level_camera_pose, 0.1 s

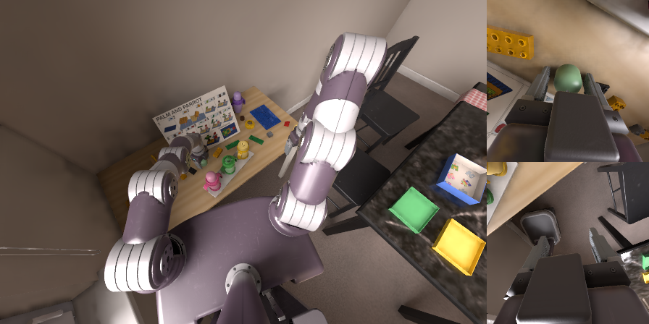R 240 689 429, 0 100 0, 95 0 32, 80. L -236 921 484, 0 100 -1, -44 0 -90, 68. Base. Camera 937, 0 89 46, 100 0 0
R560672357500600500595500532080 L441730371500600499456500410068 B500500500

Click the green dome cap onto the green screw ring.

L441730371500600499456499410028
